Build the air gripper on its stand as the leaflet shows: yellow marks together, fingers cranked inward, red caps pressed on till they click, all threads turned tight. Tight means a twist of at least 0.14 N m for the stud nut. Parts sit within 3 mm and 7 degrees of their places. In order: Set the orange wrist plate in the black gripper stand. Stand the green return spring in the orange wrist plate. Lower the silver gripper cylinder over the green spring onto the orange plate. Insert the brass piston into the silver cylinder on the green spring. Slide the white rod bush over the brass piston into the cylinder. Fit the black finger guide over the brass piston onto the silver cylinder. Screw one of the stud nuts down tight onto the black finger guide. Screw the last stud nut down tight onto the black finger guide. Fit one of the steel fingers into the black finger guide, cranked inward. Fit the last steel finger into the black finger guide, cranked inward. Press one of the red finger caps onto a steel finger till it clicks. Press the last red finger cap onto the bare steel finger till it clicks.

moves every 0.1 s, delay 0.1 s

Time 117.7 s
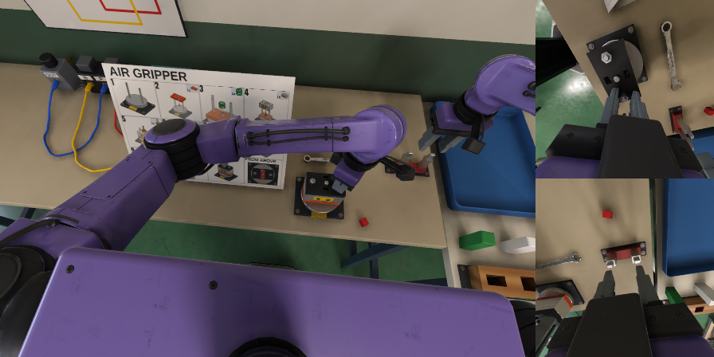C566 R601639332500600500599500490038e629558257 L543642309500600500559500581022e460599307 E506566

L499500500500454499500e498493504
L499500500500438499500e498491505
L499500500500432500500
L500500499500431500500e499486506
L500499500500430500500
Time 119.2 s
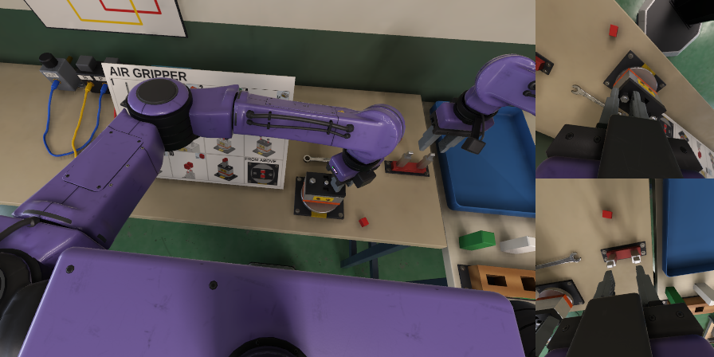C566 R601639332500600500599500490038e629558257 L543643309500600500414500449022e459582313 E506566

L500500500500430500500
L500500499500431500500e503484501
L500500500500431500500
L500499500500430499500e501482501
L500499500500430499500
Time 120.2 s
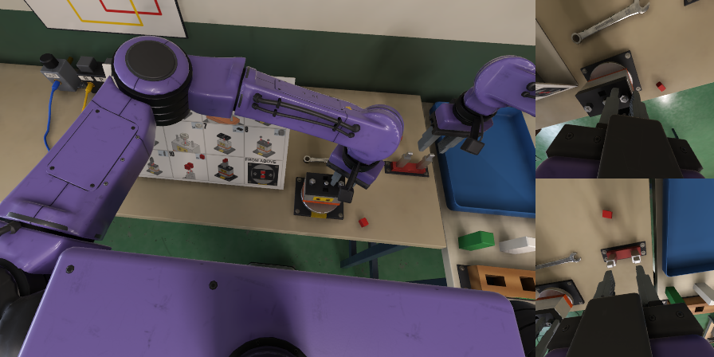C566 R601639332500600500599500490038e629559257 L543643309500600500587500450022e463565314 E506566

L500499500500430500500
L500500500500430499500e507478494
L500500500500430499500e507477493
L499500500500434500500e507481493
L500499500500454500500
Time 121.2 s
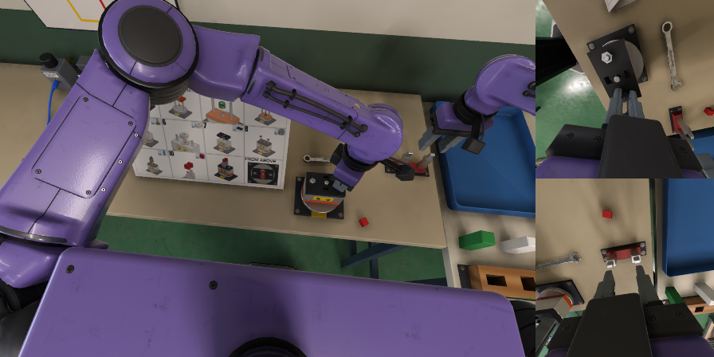C566 R601639332500600500599500490038e629558257 L543643309500600500559500581012e467551310 E506566

hold
L500500500500522500500
L500500500500545500500e494515506
L500500500500562500500e489523509
L500500500500566500500
L500500500500567500500e490524507
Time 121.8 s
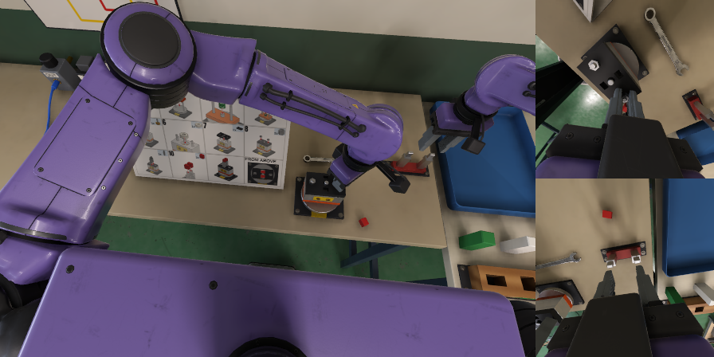C566 R601639332500600500599500490038e629558257 L543643309500600501586500550012e466555311 E506566

L500500500500568500500
L500500500500568500500e491524505
L500500500500568500500
L500500500500567500500e495521503
L500500500500567500500e494521502
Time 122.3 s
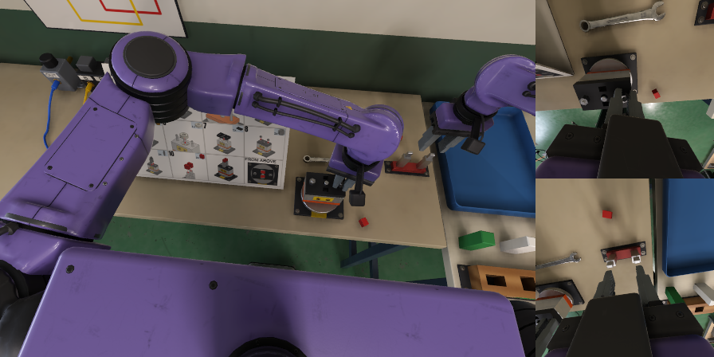C566 R601639332500600500599500490038e629558257 L543643309500600500588500453012e462565314 E506566

L500500500500568500500
L500500500500568500500e497522500
L500500500500568500500
L500500500500568500500e497520499
L500500500500568500500e497518499
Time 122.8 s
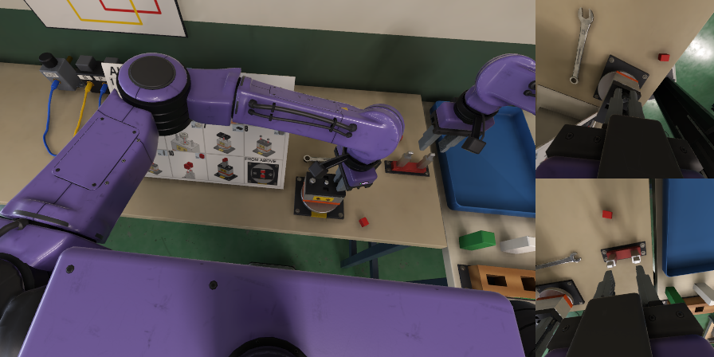C566 R601639332500600500599500490038e629558257 L543643309500600500507500400012e460574314 E506566

L500500500500567500500e498520498
L500500501501567500500e498520497
L500500501501568500500
L500500501501568500500e499516497
L500500501501568500500e498516497
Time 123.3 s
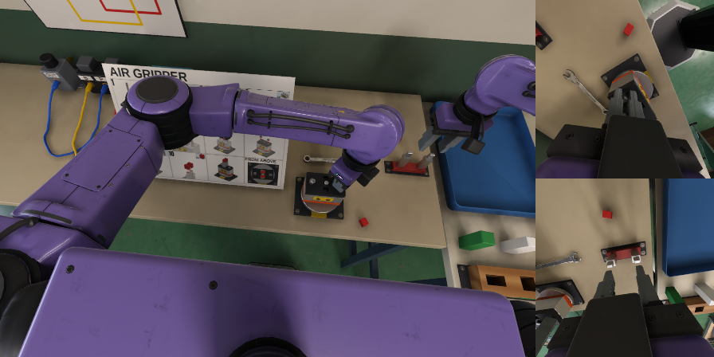C566 R601639332500600500599500490038e629559257 L543643309500600500414500450012e460583313 E506566

L500500501500568500500e499518496
L500500501500568500500
L500500501500567500500e500516495
L500500501500567500500
L500500501500568500500e500516494
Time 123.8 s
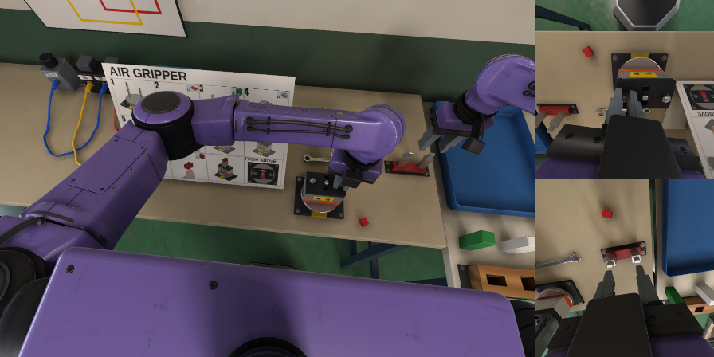C566 R601638332500600500599500490038e629558257 L543643309500600500407500538012e459588312 E506566

L500500501500568499500
L500500501500568499500e500516494
L500500501500568499500e500516494
L500500501500568500500e501516493
L500500501501565500500
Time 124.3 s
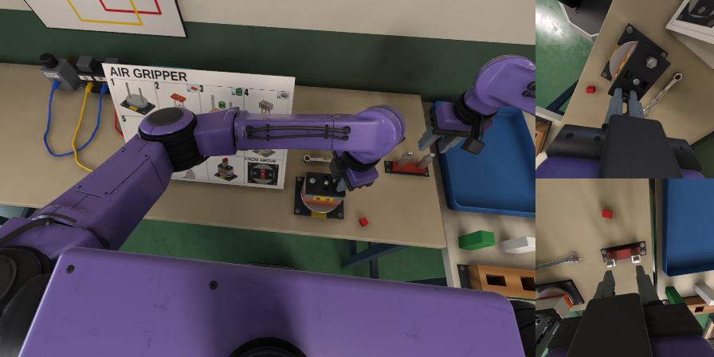C566 R601639332500600500599500490038e629558257 L543643309500600500483500599012e459595310 E506566

L500500500501551500500e501510495
L500500500500536500500
L500500500500525500500
L500500500500521500500e502508495
L501499499500520500500e506526483
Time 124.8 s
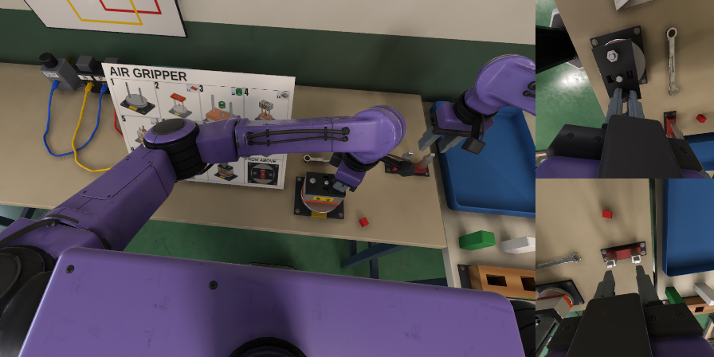C566 R601639332500600500599500490038e629558257 L543643309500600500552500585012e460599308 E506566

L501499499500520500500e516553458
L500499500500516499500e523560443
L500500500500510499500e520544452
hold
L500499499500498500500e494488515
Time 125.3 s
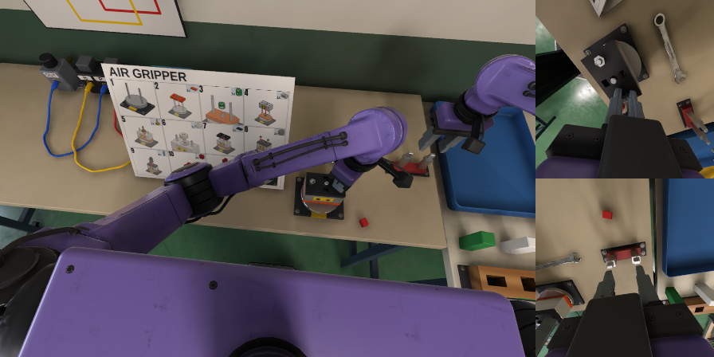C566 R601639332500600500599500490038e629558257 L543643309499600500572501570012e466616293 E506566

hold
hold
hold
hold
L500499498500504500500e506510488
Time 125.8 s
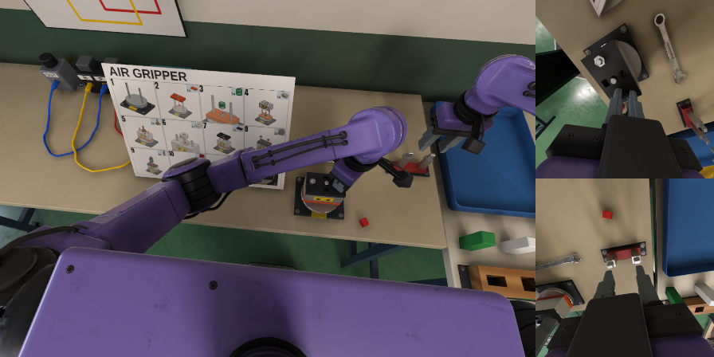C566 R601639332500600500599500490038e629558257 L543643309500600500571500570012e464613296 E506566

L500499498500506500500e511517478
L500499498500506500500
Le506508487
hold
hold
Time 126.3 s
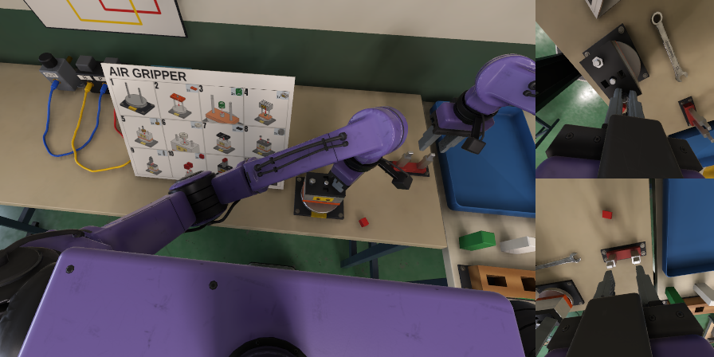C566 R601639332500600500599500490038e629558257 L543643309499600500574500567012e467617291 E506566

hold
hold
R489502500 L500499498500501500510
R480504501 L499497499500499500500
R477509501 L496487499500489500500e492486520
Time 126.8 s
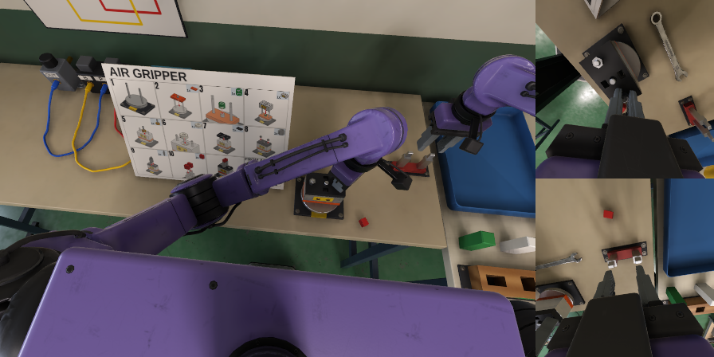C566 R599639332500600500599500490038e629558257 L543643308499600500575500566022e467618290 E506566

R481512501 L489476501500476500500e481469539
R488511501 L471470504500461500500e459453555
L451471506499451500540e441450553
L434476507499448500540e427458541
L425481507499449500518e422466526
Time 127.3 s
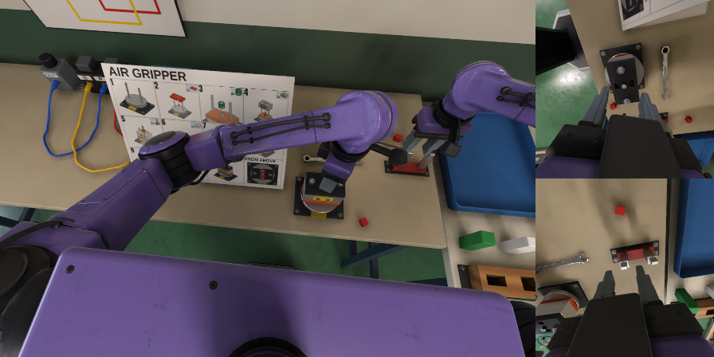C566 R593643332500600500599500490038e626558261 L532633310500600501537499593062e455605305 E506566

L421484507499448500500e419470514
L421486508499446500500e418471504
L421487508498447500500e420471494
L422488508498449501500e421472485
L423492507499448501500e424476475
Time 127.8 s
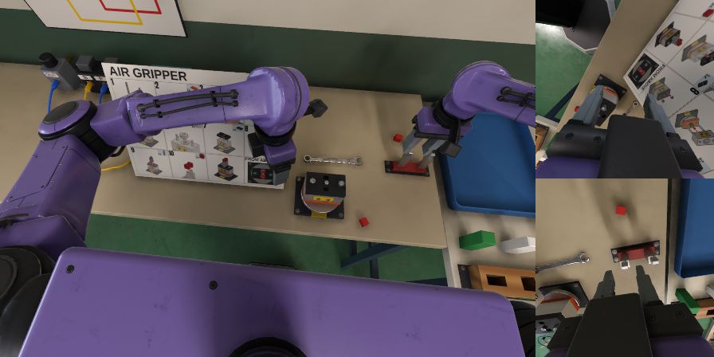C566 R593643332500600500599500490038e627558262 L500626314501600501462500592070e421592311 E506566

L428497507499447501500e431479469
L446506505499451501500e450487472
L467512503499459501500e470494480
L486511501499474501500
L495506501500487501500
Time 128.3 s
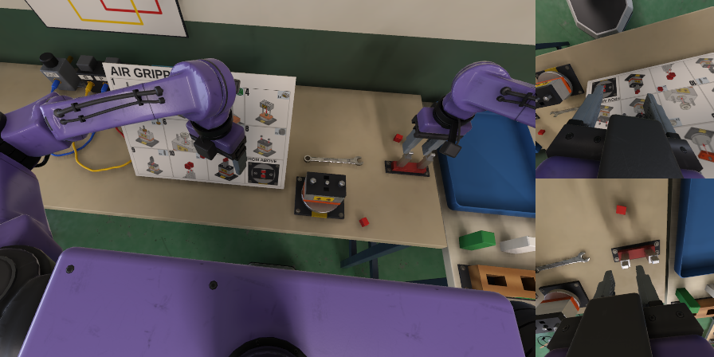C566 R593643333500600500599500490038e627558262 L476627316500600500411500546070e396585301 E506566

L499502500
hold
hold
hold
R500517500500502500500
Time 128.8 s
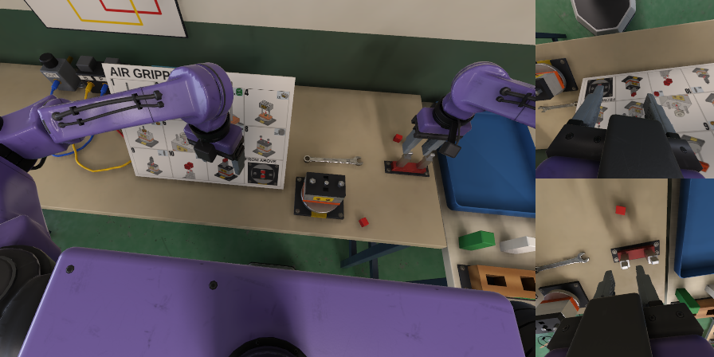C566 R593643332500600500599500490038e627558262 L475628316500600500408500540070e394585300 E506566

R501533500500503500500
R501543499500504500500e496515512
R501539500
R500527500501502500500
R500513500
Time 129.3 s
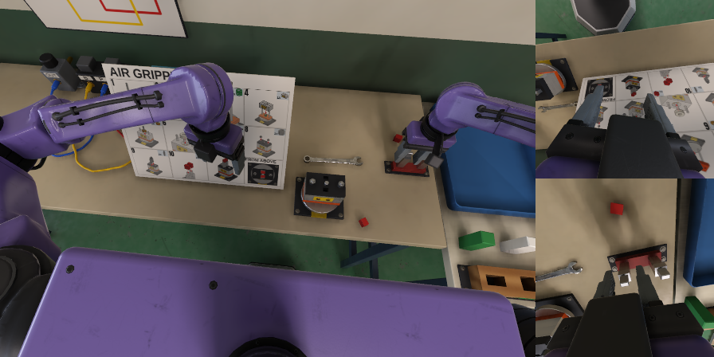C566 R593657332500600500599500486038e626562265 L475629316500600500408500540070e394585299 E506566

hold
R500500499500500500462
hold
hold
hold
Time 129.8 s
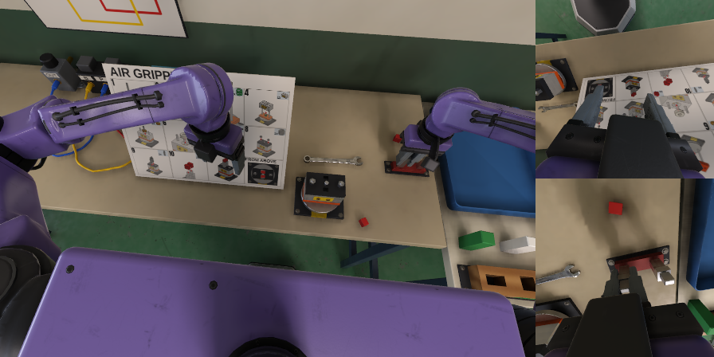C566 R593658332500600500599500485018e625563266 L475629316500600500408500540070e394585300 E506566

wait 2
R500491500
R499481500
R497472499
R492468496
R477465489
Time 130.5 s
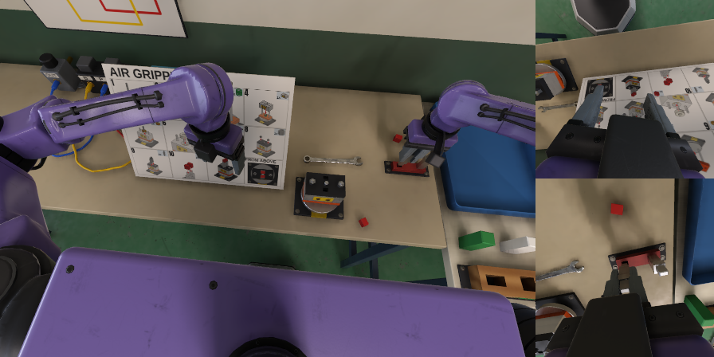C566 R593652332500600500599500485018e626561264 L475629316500600500408500540070e394585300 E506566

R462462483500499500500e500487495
R448463476e496485501
R440466473e494482505
R436469471499499500500e489480513
R435471470499498500500e484477518
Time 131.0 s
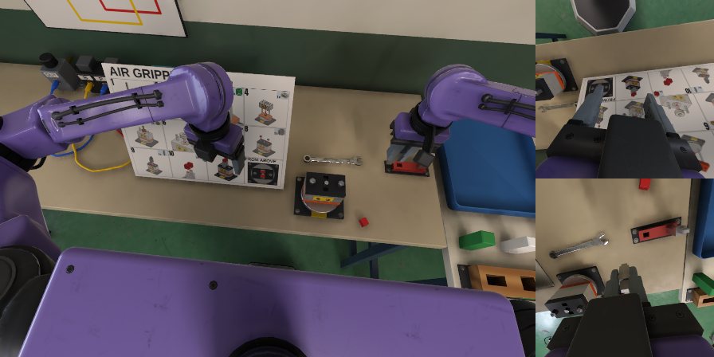C566 R574637324500600501599500486018e626554263 L475628316500600500408500540070e394585300 E506566

R434472469e480476522
R434474469e475474525
R433480468500499500500e469474529
R435489470e464477532
R449507476499498501500
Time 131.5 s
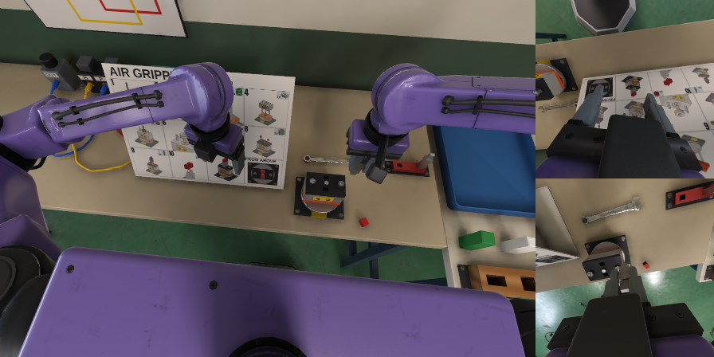C566 R546626311501600501599499488018e617544272 L475628316500600500408500540070e394585300 E506566

R466521484
R483521492
R493513496
hold
hold
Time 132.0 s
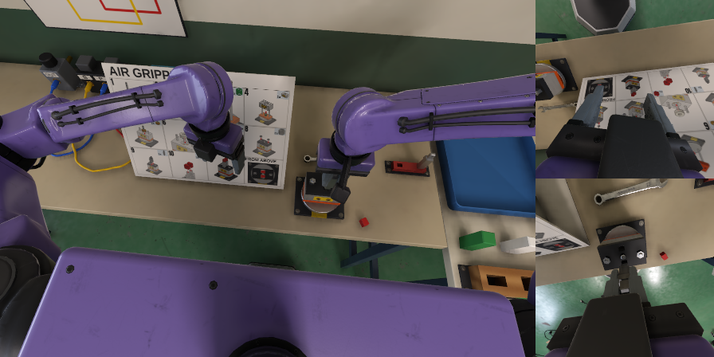C566 R534631306500600500599500489017e607541282 L475628316500600500408500540070e394585300 E506566

hold
hold
R500501501
R500503501
R500505501
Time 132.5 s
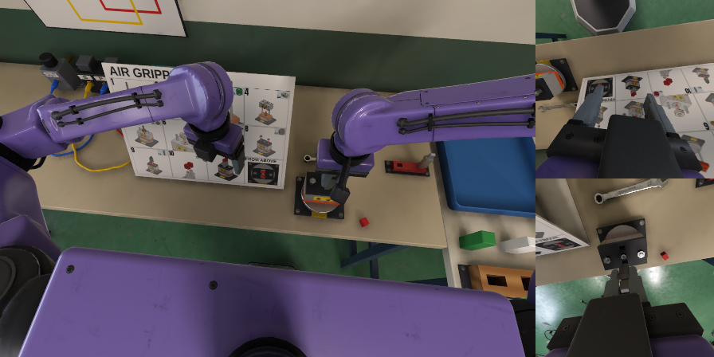C566 R534631306500600500599500489017e607542282 L475628316500600500408500540070e394585300 E506566

R499507501
R499507500
R500507500
R501506500
R501506500
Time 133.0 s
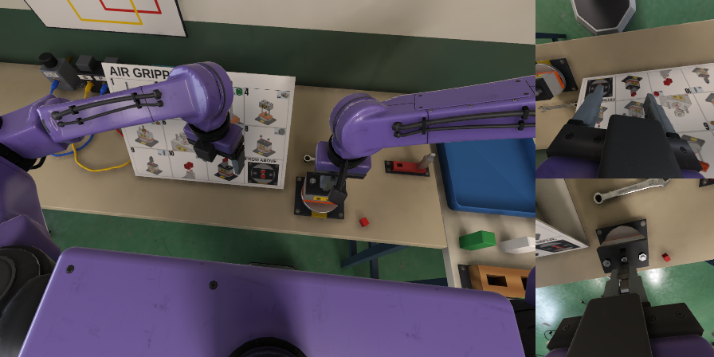C566 R534634306500600500599500489017e606543283 L475628316500600500408500540070e394585300 E506566

R500500500
hold
hold
hold
hold
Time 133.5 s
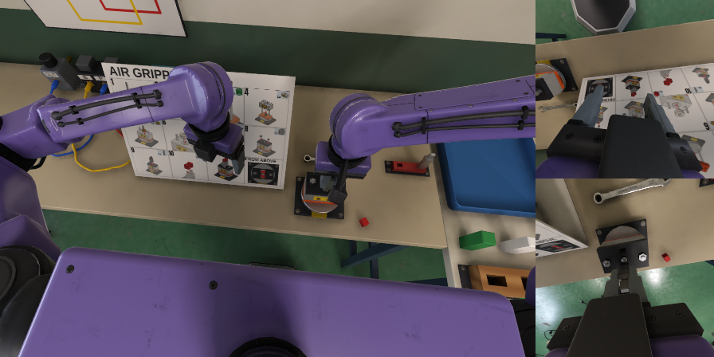C566 R534634306500600500599500489017e606542283 L475628316500600500408500540070e394585300 E506566

hold
R500501499
R500502499
hold
R501502500
hold
R501502501
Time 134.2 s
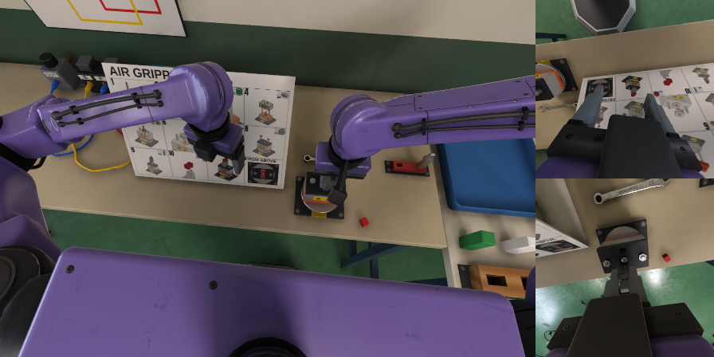C566 R534634306500600500599500489017e606542283 L475628316500600500408500540070e394585300 E506566

R500502501
hold
R499502501
hold
R499502500
